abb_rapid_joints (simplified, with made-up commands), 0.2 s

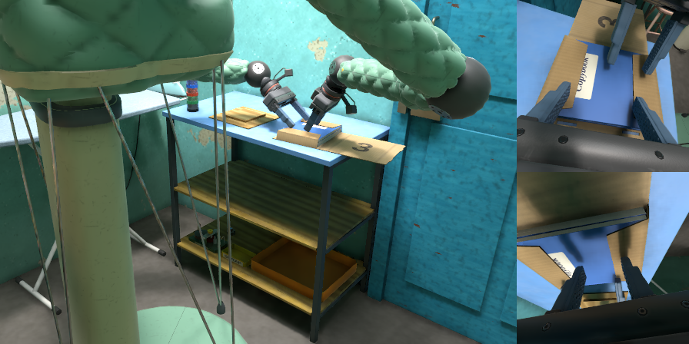R joints 53 20 -87 97 -111 60 -45, 598 187 740, -14 46 -88, -89 -45 -9, 50. L joints -4 47 -22 110 81 -46 126, 599 263 731, 34 -72 -61, -90 -43 0, 88. Torso joints 761. Base. Camera -290 -973 1215, 47 78 -40, 86 -51 2
T_ROB_R: MoveAbsJ [52.9,19.6,-87.2,96.5,-110.6,59.7,-45.0], v10, fine, tool0;
T_ROB_R: g_MoveTo 50.1;
T_ROB_L: MoveAbsJ [-3.7,47.5,-22.1,109.9,80.6,-45.6,126.4], v10, fine, tool0;
T_ROB_L: g_MoveTo 87.6;
Set_torso [761.0];
Set_base [0.0,0.0,0.0];

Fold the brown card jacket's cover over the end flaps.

T_ROB_R: MoveAbsJ [54.3,22.7,-86.5,97.6,-106.4,59.2,-54.8], v200, fine, tool0;
T_ROB_R: g_MoveTo 56.1;
T_ROB_L: MoveAbsJ [-3.5,47.4,-22.4,109.7,80.2,-46.0,126.9], v20, fine, tool0;
T_ROB_L: g_MoveTo 87.7;
